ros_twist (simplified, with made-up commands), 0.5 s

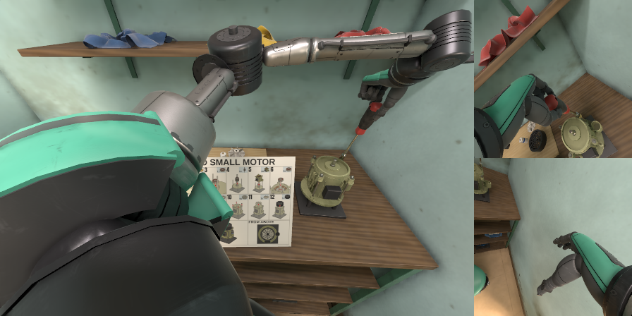R 259 -377 481, 0 0 -100, 99 14 0, 96, tips 15 -12 123, 21 106 124, 4 106 125, -13 107 122, -28 104 102. L 614 239 385, 17 9 -98, -71 -68 -19, 14, tips 16 -26 124, 16 -66 125, 7 -45 63, -10 -43 56, -22 -42 51. Base. Head 57 39. Camera 50 71 587, 42 65 -63, 84 -55 -1

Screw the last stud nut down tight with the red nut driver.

right_twist: {linear: {x: 0.000, y: 0.000, z: 0.000}, angular: {x: 0.00, y: 0.00, z: 0.00}}
right_gripper: {position: 0.096}
right_thumb: {thumb_x: 0.000, thumb_y: 0.000, thumb_z: 0.000}
right_index: {index_x: 0.000, index_y: 0.000, index_z: 0.000}
right_middle: {middle_x: 0.000, middle_y: 0.000, middle_z: 0.000}
right_ring: {ring_x: 0.000, ring_y: 0.000, ring_z: 0.000}
right_little: {little_x: 0.000, little_y: 0.000, little_z: 0.000}
left_twist: {linear: {x: 0.004, y: 0.002, z: 0.001}, angular: {x: 0.10, y: 0.17, z: -1.11}}
left_gripper: {position: 0.000}
left_thumb: {thumb_x: 0.000, thumb_y: 0.000, thumb_z: 0.000}
left_index: {index_x: 0.000, index_y: 0.000, index_z: 0.000}
left_middle: {middle_x: 0.000, middle_y: 0.000, middle_z: 0.000}
left_ring: {ring_x: 0.000, ring_y: 0.000, ring_z: 0.000}
left_little: {little_x: 0.000, little_y: 0.000, little_z: 0.000}
cmd_vel: {linear: {x: 0.000, y: 0.000}, angular: {z: 0.000}}
head: {pan: 0.00, tilt: 0.00}
